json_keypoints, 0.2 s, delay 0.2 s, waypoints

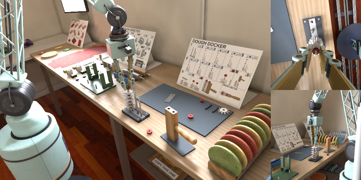R 489 -233 175, 0 0 -100, -95 31 1, 20. Camera -23 -1017 672, 50 71 -50, 76 -63 -13
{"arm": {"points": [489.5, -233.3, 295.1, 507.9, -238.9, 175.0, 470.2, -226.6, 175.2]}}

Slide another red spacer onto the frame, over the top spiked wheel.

{"arm": {"points": [488.9, -232.5, 280.4, 503.4, -237.1, 160.4, 474.6, -228.0, 160.4]}}
